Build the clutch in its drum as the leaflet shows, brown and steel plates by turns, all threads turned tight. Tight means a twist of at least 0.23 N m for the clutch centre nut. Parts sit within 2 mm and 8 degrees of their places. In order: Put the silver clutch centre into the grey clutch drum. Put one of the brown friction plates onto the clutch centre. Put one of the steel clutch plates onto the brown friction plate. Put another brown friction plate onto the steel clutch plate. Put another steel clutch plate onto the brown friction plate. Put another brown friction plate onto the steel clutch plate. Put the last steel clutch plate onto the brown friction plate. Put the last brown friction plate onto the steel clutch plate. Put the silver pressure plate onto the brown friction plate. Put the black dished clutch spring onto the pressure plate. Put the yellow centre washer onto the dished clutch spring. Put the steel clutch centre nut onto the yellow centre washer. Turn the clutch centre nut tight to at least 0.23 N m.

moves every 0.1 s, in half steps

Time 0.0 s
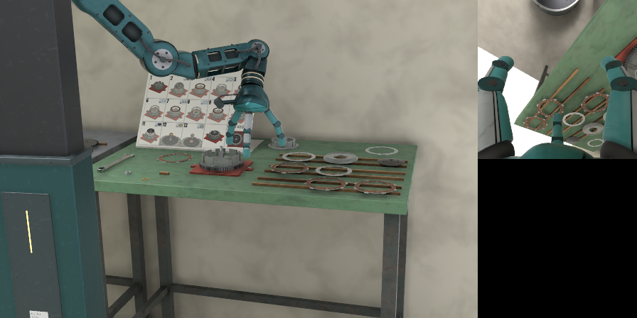C515 R506603673500600500520500598148t500416653i573542653m427542653e447543669

hold
R500494506504488501500t500506500i495497500m505497500
R502486514511468503500t500512500i490494500m510494500
R502480518515448501500t500511500i490494500m510494500
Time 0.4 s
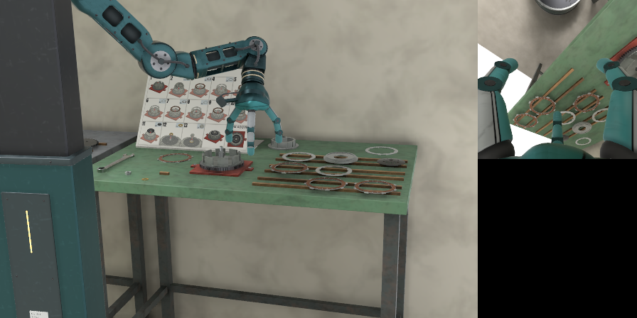C515 R507601675498600505504495600133t500425653i565538653m435538653e446544669

R501472516515438501500t500509500i491495500m509495500
R497466511510432499500t500506500i491495500m509495500
R497462505507426496500t500505500i491495500m509495500
R497460497501426496500t500505500i491495500m509495500
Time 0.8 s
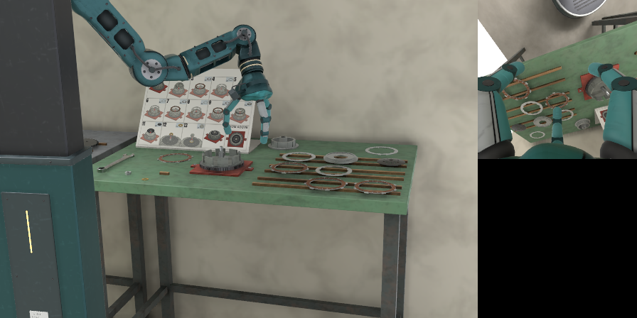C515 R506593677495599511453488587111t500433653i554531653m446531653e440549667

R498456488494430494500t500507500i491495500m509495500
R498456482489438491500t500508500i490494500m509495500
R498462482488446489500t500508500i490494500m510494500
R499474485491462490500t500508500i490494500m510494500
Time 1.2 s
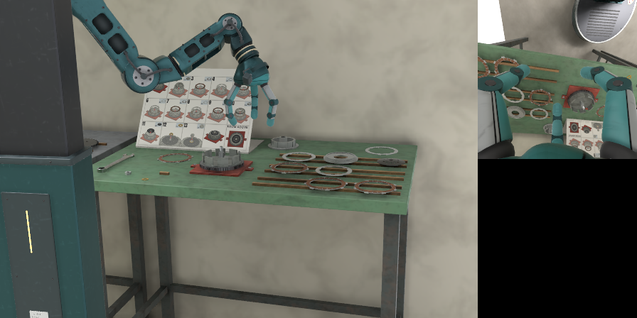C515 R506584673499600501419499559088t500443653i543525653m457525653e435552665

R499488492t500508500i490494500m510494500
Rt500508500i489494500m511494500
Rt500509500i489494500m511494500
Rt500512500i489494500m511494500
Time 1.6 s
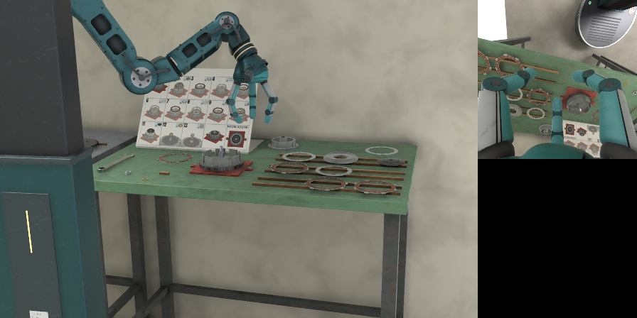C515 R506583673500600500417500556061t500454653i530518653m469518653e434553664

Rt500512500i495497500m505497500
Rt500513499i495497499m505497499 B500500499
Rt500513499 B500500494
Rt500505498i491495497m509495497 B500500486
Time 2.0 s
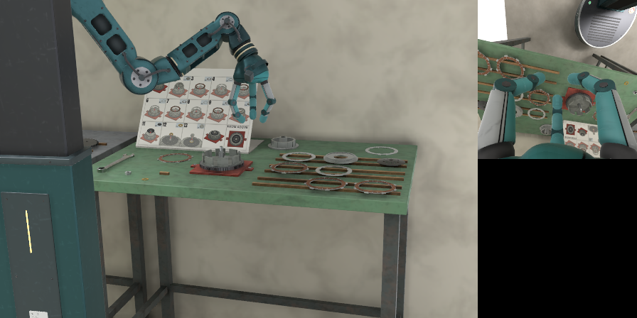C515 R507583671500600500418500557041t500470652i524514652m475514652e434553664

Rt500501500i499499500m501499500 B500500477
R502500499t500501500i499500500m501500500 B500500470
Rt500510497i491495496m509495496 B500500463
Rt500500501i502501501m499501501 B500500456
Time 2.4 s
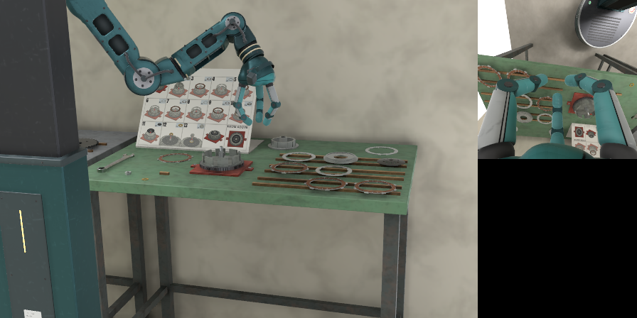C515 R510583660500600500424500565028t500475650i518510650m482511650e437553660

R499500498t500499501i500500501m500500501 B500500449
Rt500498502i506504503m494503503 B500500443
Rm497502501 B500500438
Rt500501500 B500500433
